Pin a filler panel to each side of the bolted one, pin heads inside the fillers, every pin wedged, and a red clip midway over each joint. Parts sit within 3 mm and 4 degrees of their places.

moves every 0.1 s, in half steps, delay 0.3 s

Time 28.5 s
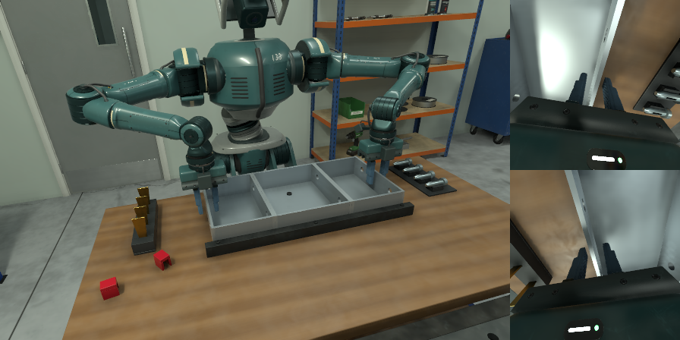C527 R464614422501600499598499522030e394546447 L585616450499600501598501521030e630547508

R460430495502536500500 L529480496502424500500e503488515
R446454492502552500500 L529494498500420500500
R441476491502558500500 L529498498500420500500
R440492493502558500500e469494538 L531500499502420500500
R440496493502558500500 L531500497502420500500
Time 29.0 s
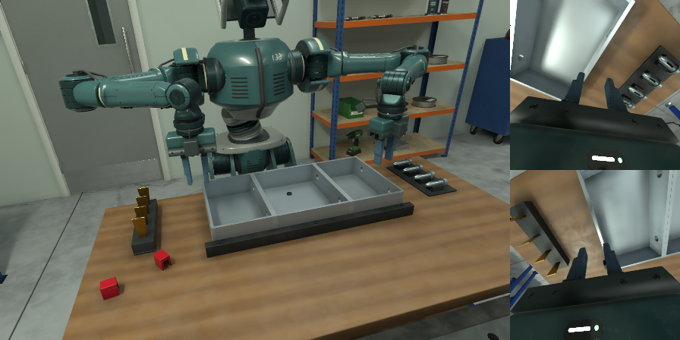C527 R458590421501600499600499500030e387539453 L590601450499600501577500564038e631542513

R441496491500558502500 L529500498500420498500
R441496491500558502500 L529500498500420498500
R440498493500558500500 L529500498500420500500
R440498493502558500500 L531500499500420500500e500494510
R440496493502558500500 L531500499502420500500
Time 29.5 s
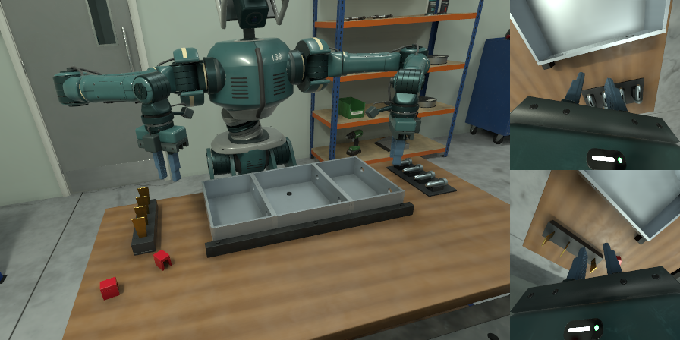C527 R443588419501600499588499452030e381539462 L598601450499600501518500598038e632542516

R442496493500554502500 L529500496500420500500
R446498494500550502500 L529500498500420500500
R456498494500542502500 L529500498500420500500
R468498495500530500500 L531500499500420500500
R480498496500520500500 L531500499500420500500
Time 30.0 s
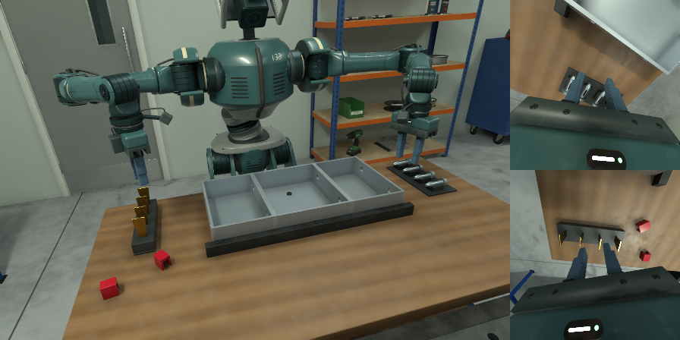C527 R425587417500600500545500411030e374541473 L607601449499600500438499578038e632542519

R488498499500512500500 L529500498500420500500
R494500499500506502500 L529500498502420500500
R496500499 L529500496502418500500e498496502
R498500500500502500500 L529500496500420500500e500492502
L529498498500420498500
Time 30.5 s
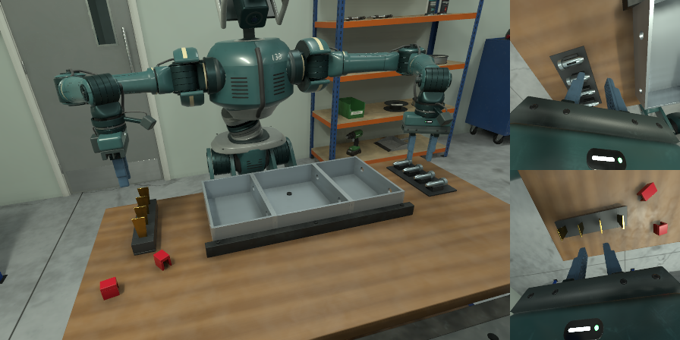C527 R418587416500600500524500403030e373541475 L614601449499600500402499521038e633543521

L531498499500420500500
L531500499500420500500
L531500499500418500500
L529500498500420500500
L529500498500420500500
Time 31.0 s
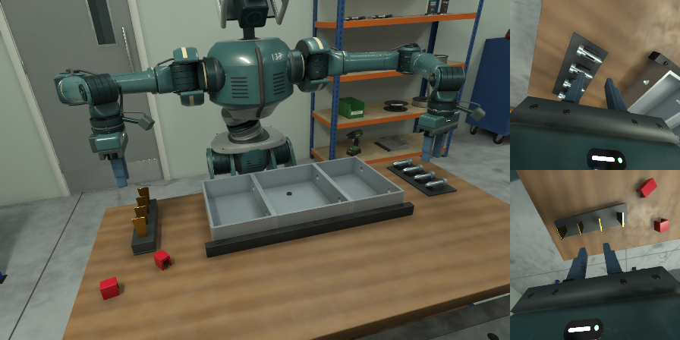C527 R418587416500600500522500402030e373541475 L623601448500600500416500446038e633542522

L529502498500420500500
L529508498500422500500
L527516498500426500500
L519532496500444500500e501500494
L511546498500466500500
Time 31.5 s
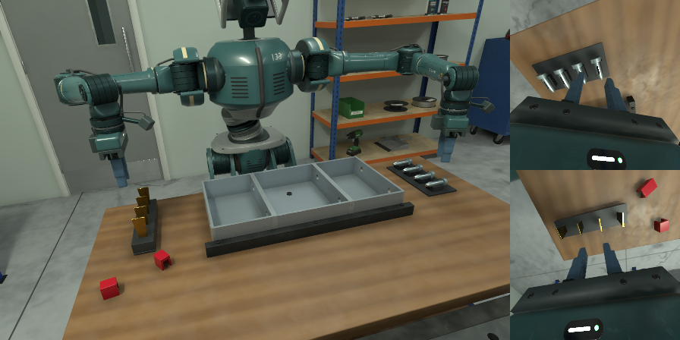C527 R418587416500600500522500402030e373541475 L632601448500600500485500401038e633543523

L506540499500484500500
L502526500
L500514500
L500508500500500500500
hold
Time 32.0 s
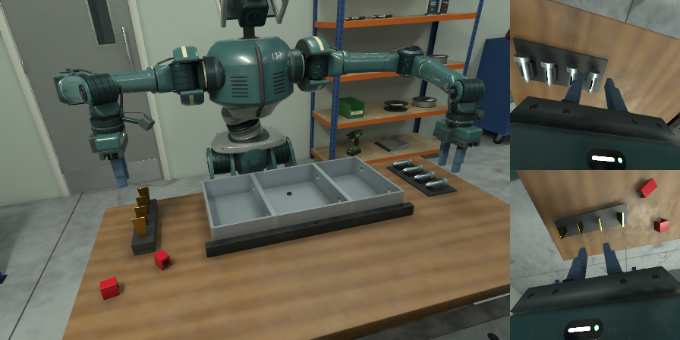C527 R418587416500600500522500402030e373541475 L636610448500600500522500402038e633544522

hold
L500500500
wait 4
L500504500496500499500
L500510502492500498500
L502522502488502497500
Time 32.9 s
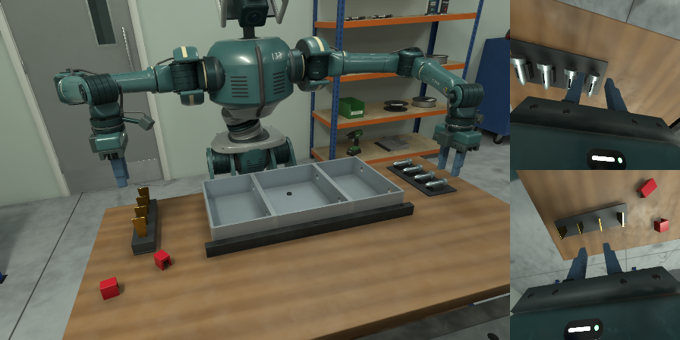C527 R418587416500600500522500402030e373541475 L636612448500600500522500403038e633545521

L502532502486502497495
L502532500
L500530498496500499500
L501522496
L500516498
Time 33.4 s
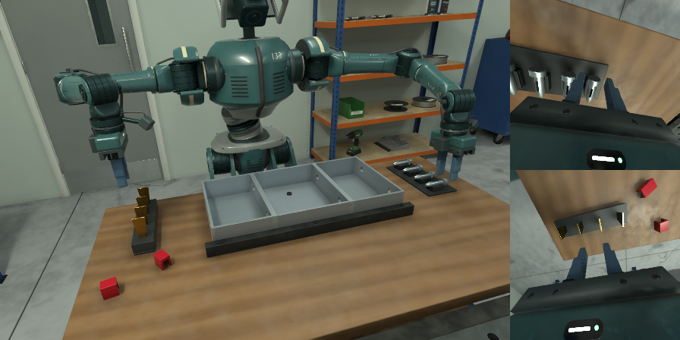C527 R418587416500600500522500402030e373541475 L636618448502600491521491403033e633546526

L500510500
L500506500500500500481
hold
L500502500
hold
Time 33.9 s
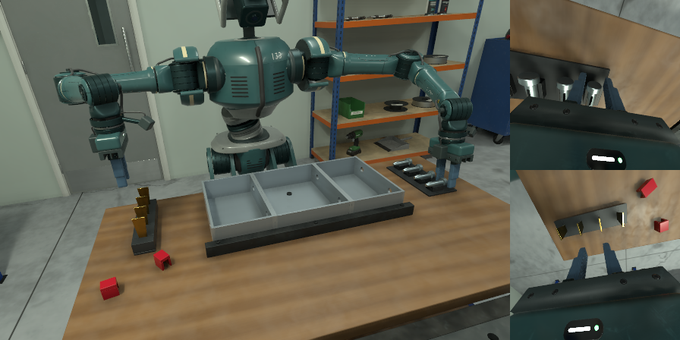C527 R418587416500600500522500402030e373541475 L636622448502600490521490403033e633547525

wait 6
L500486500
L498466500
L496434499500502500500
L490412498500506500500
L469410493500518500500
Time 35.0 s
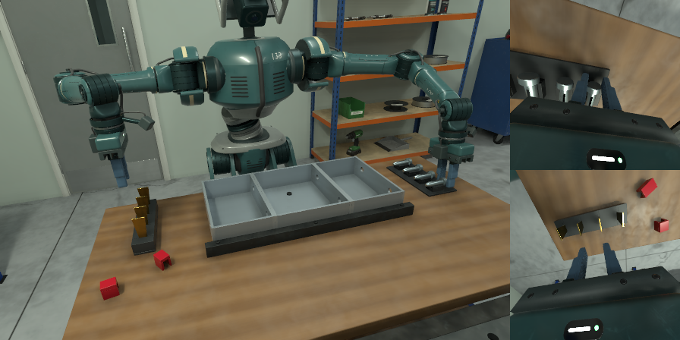C527 R418587416500600500522500402030e373541475 L636620448502600491521490403025e633546525

L442422485502534498500
L416450480503548495500
Re502500500 L401478476503556495500e495488458
L395494475503560495500e491488449
L393498474503562497500e488492442
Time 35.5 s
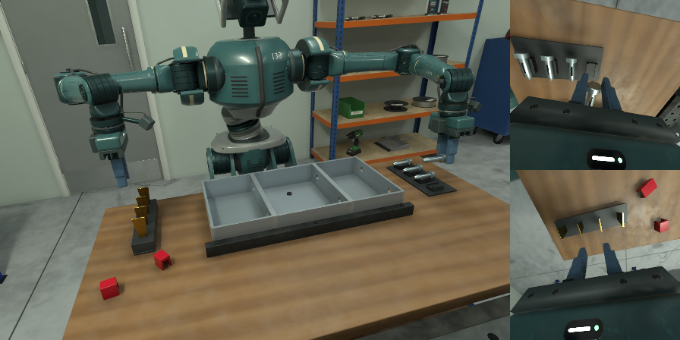C527 R418587416500600500522500402030e373541475 L629601446502600491507491401025e633543525

L393500474503562497500
L395500475503562497500
L395500475503562497500
L393500474503562497500
L393500474502560498500e463492426
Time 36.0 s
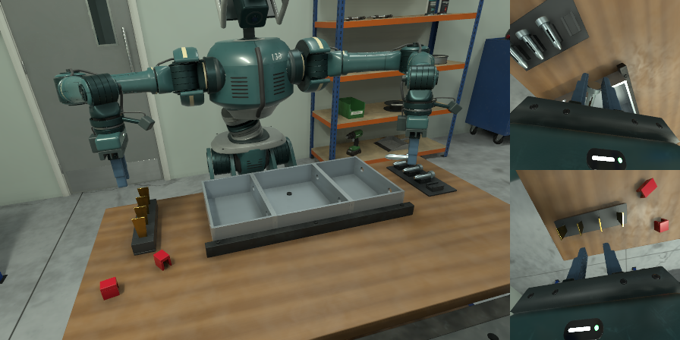C527 R418587416500600500522500402030e373541475 L598598438502600493446495416025e629541507

L393500474502562498500e455490425
L395500475503562497500
L395500477503560497500
L395498477502560498500
L393500476502562500500
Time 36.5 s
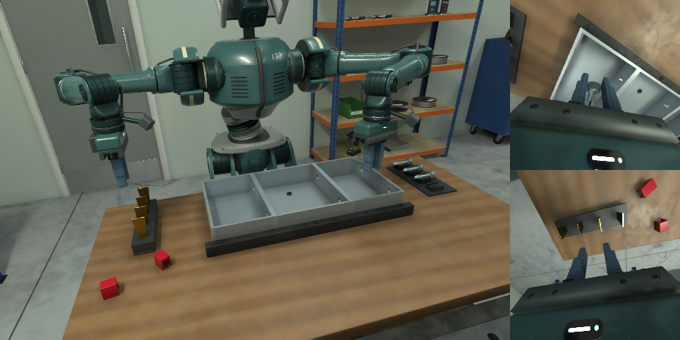C527 R418587416500600500522500402030e373541475 L568598430501600495408499461025e617539485

L393500474500562500500
L393498474500562498500
L393498474502562498500
L395500475502562498500
L395500475500562500500
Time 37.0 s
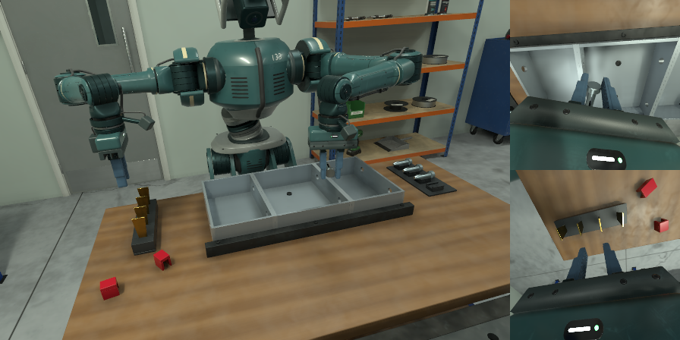C527 R418587416500600500522500402030e373541475 L542598424501600497401501513025e602540470

L395500477500562500500
L395500477500562500500
L395500475502562500500
L395502475502560500500
L401506476500558500500
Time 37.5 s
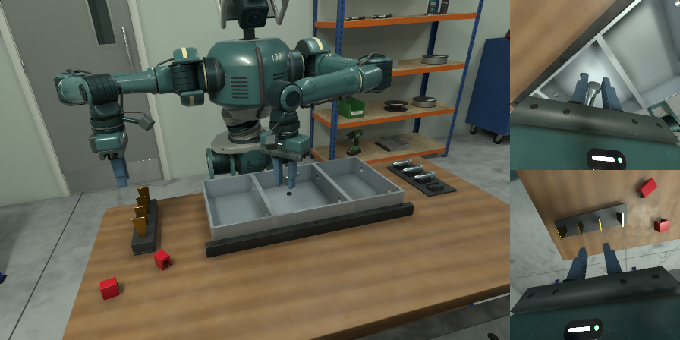C527 R418587416500600500522500402030e373541475 L513598416501600499426501567025e576541457

L424520481500544502500
L452536487500528502500
L479536491498514500500
L495526495498506500500
L498516498
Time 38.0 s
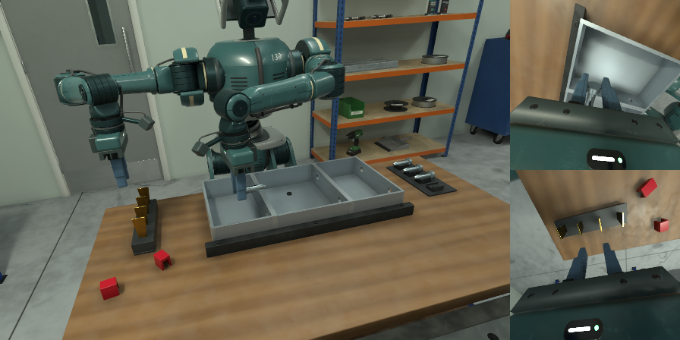C527 R418587416500600500522500402030e373541475 L486600410500600501471499596025e545543455

L500510500
hold
hold
hold
hold
